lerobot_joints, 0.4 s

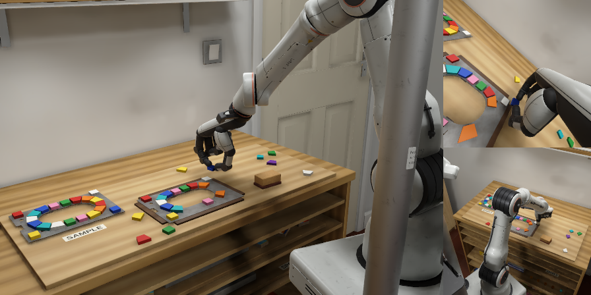R joints -14 15 117 26 14 -41, 627 185 46, 2 0 -100, 91 41 2, 5, tips 25 48 154, 25 86 156, 9 63 89, -14 61 80, -31 60 72. Torso joints 447. Base. Camera -536 608 550, 88 -34 -33, -36 -93 -1
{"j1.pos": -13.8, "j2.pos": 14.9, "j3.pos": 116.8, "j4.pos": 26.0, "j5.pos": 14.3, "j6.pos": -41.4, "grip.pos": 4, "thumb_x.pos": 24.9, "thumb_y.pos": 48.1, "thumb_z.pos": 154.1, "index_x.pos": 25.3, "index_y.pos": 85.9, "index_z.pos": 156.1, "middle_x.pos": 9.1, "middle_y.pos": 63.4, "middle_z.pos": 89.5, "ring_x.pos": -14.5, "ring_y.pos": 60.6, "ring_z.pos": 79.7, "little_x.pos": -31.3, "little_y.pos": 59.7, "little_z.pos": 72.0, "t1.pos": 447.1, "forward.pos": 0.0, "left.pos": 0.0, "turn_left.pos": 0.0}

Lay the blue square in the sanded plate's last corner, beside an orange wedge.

{"j1.pos": -17.3, "j2.pos": 4.0, "j3.pos": 130.8, "j4.pos": -2.5, "j5.pos": 9.5, "j6.pos": -2.7, "grip.pos": 0, "thumb_x.pos": 25.2, "thumb_y.pos": 53.7, "thumb_z.pos": 152.0, "index_x.pos": 26.3, "index_y.pos": 80.1, "index_z.pos": 153.6, "middle_x.pos": 9.2, "middle_y.pos": 62.9, "middle_z.pos": 89.8, "ring_x.pos": -14.3, "ring_y.pos": 60.1, "ring_z.pos": 79.8, "little_x.pos": -30.5, "little_y.pos": 59.3, "little_z.pos": 72.3, "t1.pos": 447.1, "forward.pos": -0.2, "left.pos": 0.0, "turn_left.pos": 0.0}
